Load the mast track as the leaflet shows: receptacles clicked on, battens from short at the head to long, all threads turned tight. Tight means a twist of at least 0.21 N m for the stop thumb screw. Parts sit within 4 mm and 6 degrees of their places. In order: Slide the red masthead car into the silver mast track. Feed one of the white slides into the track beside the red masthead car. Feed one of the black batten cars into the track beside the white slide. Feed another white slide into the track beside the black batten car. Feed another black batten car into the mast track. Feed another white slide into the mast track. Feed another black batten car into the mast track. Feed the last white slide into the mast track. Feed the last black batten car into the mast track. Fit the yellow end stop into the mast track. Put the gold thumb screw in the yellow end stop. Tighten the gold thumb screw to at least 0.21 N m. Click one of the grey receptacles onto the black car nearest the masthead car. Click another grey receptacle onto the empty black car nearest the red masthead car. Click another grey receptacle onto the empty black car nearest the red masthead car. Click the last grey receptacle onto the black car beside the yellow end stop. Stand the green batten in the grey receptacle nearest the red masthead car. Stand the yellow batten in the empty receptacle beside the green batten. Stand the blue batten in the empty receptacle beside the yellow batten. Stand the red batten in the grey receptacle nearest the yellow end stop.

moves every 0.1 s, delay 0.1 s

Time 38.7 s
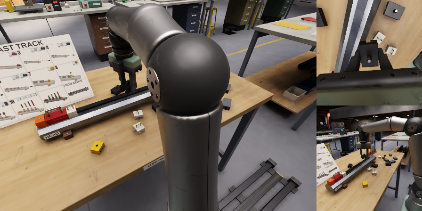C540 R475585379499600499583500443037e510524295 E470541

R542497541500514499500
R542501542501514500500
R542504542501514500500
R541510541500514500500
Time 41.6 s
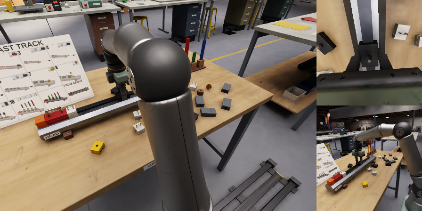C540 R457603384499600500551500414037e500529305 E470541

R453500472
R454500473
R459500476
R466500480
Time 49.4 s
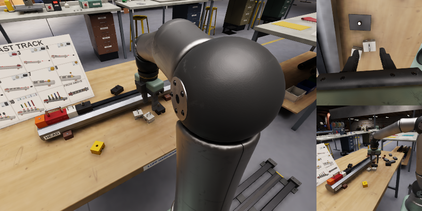C540 R493601369500600500566500425047e517522284 E470541

R500506500
R500514500
R499524500
R499530500
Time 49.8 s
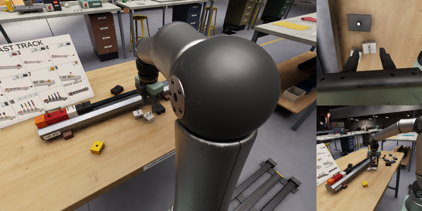C540 R493605369500600500566500425047e517522285 E470541

R500529500
R500523500
R500515500
R500509500
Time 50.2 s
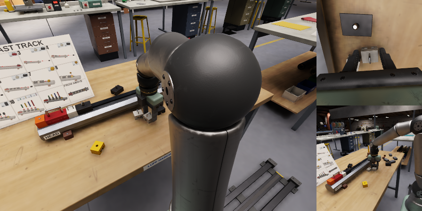C540 R493617369500600500566500425047e515522289 E470541

hold
hold
R500500500501500500460
R500500500500500500460
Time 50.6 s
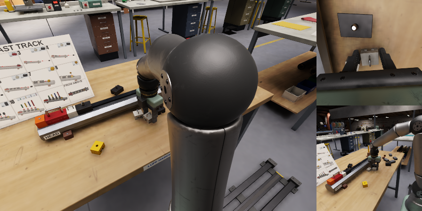C540 R493618369500600500566500424045e515522289 E470541

R500500500500500500462
R500501500
hold
hold
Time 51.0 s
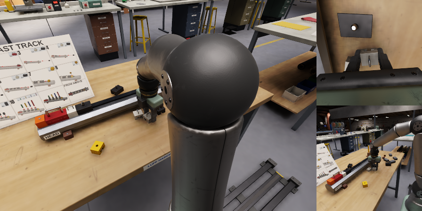C540 R493618369500600500566500424037e515522289 E470541

R500494499
R502485500
R506470504500501500500
R510458510500503500500
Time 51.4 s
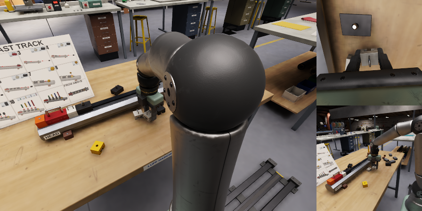C540 R494613369500600500565500424037e515522287 E470541

R515454522500505500500
R519459535499505500500
R521468546499505500500
R521476553500506500500
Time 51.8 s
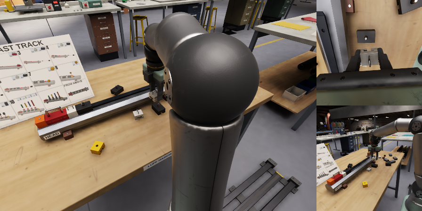C540 R501594380500600500560500420037e515523290 E470541

R521488556500506500500
R519501557500505500500
R515516552501504499500
R511527545501503499500
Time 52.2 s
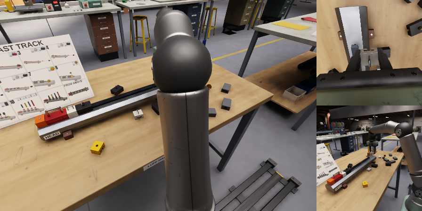C540 R509591404500600499553500415037e511530311 E470541

R506527531501502500500
R503522518
R501511506
R500504502
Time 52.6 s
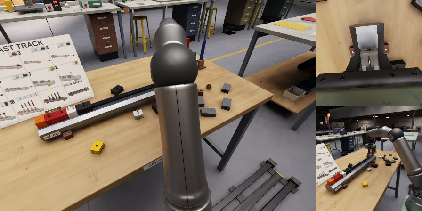C540 R512601416500600500551500414037e510538325 E470541

hold
hold
R497503498
R493505496500501500500
R489504494
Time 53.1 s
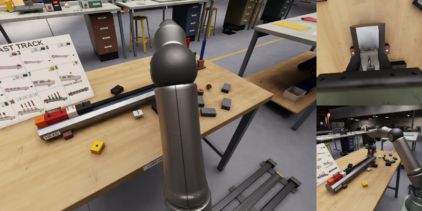C540 R511602415500600500551500414037e509537325 E470541

R485501491
R477500486
R470500482
R462500477
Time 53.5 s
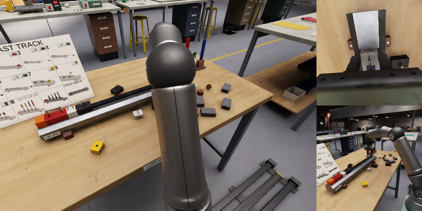C540 R504603411500600500551500414037e507535321 E470541

R456500474
R453500472
R453500472
R454499472
